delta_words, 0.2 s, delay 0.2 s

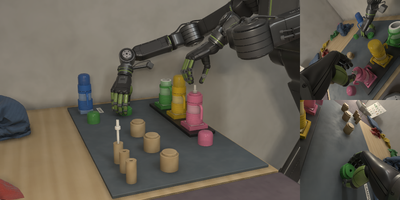R -102 441 1374, -1 100 0, -16 0 -99, 51, tips 15 12 125, 21 77 125, 4 78 125, -12 78 122, -27 84 111. L 157 278 1198, -4 100 -5, 100 4 2, 25, tips 16 -27 124, 21 -66 125, 3 -68 125, -13 -64 121, -28 -66 109. Base. Camera 470, 0 28 96, 100 1 0

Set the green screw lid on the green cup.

R right 1 down 1 tipaway 0 close 18t503536491i499482497m500491498r500495500l499505499 L right 1 up 13 open 1t499501500i500499501m501500500r500496500l500496500 B500500500
